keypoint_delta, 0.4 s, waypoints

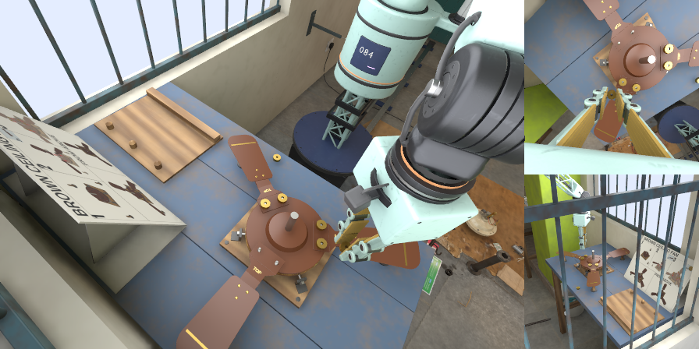R 223 470 190, 2 100 1, -15 -1 99, 21. Camera 610, 10 81 58, 99 -12 0

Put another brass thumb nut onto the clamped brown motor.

R399517488493501519498501477
